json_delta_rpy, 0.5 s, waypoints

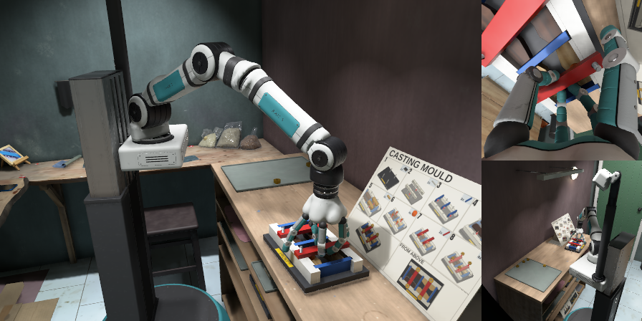R 542 -461 71, 0 2 -100, 26 -97 -2, 23, tips 0 -20 147, 89 -29 145, 11 16 147, -12 16 146, -89 -29 145. Base. Camera 295 -1234 584, 6 94 -33, 100 -7 -3

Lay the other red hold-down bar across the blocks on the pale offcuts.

{"arm": {"position": {"x": -0.5, "y": 0.5, "z": -0.9}, "rotation": {"roll": 0.0, "pitch": 0.1, "yaw": 0.0}, "grip": 0.18, "thumb": {"thumb_x": 0.0, "thumb_y": -2.7, "thumb_z": 0.2}, "index": {"index_x": -0.3, "index_y": 0.0, "index_z": 0.1}, "middle": {"middle_x": 2.1, "middle_y": 2.1, "middle_z": 0.2}, "ring": {"ring_x": -2.0, "ring_y": 2.0, "ring_z": 0.2}, "little": {"little_x": 0.1, "little_y": 0.1, "little_z": 0.1}}, "base": {"forward": 0.1, "left": 0.1, "turn_left": 0.0}}
